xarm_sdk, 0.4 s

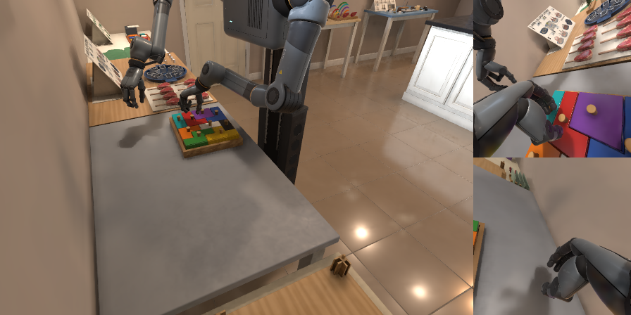R 452 -302 164, 1 0 -100, 87 49 1, 32, tips 17 23 124, 26 70 125, 6 71 124, -13 41 67. L 258 -201 105, 5 -3 -100, -54 84 -5, 32, tips 17 -22 123, 26 -71 125, 6 -71 125, -13 -41 65. Base. Camera 801 772 674, -50 -62 -61, -77 63 0
right.set_servo_cartesian([452.0, -302.3, 164.0, 179.6, -0.1, 119.7])
right.set_gripper_position(279)
right.move_thumb(16.6, 22.7, 123.7)
right.move_index(25.7, 70.4, 124.8)
right.move_middle(5.6, 71.0, 124.5)
right.move_ring(-13.1, 40.5, 66.7)
left.set_servo_cartesian([258.3, -201.1, 104.7, -177.0, 1.8, -147.5])
left.set_gripper_position(287)
left.move_thumb(16.8, -21.8, 123.5)
left.move_index(25.7, -70.7, 124.8)
left.move_middle(5.6, -70.7, 124.9)
left.move_ring(-13.2, -40.7, 65.0)
base.move(0.0, 0.0, 0.0)

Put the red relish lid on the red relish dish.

right.set_servo_cartesian([452.4, -301.9, 163.9, 179.6, 0.0, 119.7])
right.move_thumb(16.5, 22.4, 123.5)
right.move_index(25.8, 70.1, 124.8)
right.move_middle(5.6, 71.6, 124.4)
right.move_ring(-13.3, 40.7, 66.1)
left.set_servo_cartesian([313.7, -129.7, 126.4, -178.2, 1.4, -156.3])
left.set_gripper_position(280)
left.move_thumb(17.1, -22.3, 123.2)
left.move_index(25.3, -70.6, 124.8)
left.move_middle(5.6, -70.5, 125.0)
left.move_ring(-13.2, -40.0, 66.5)
base.move(0.0, 0.1, 0.0)
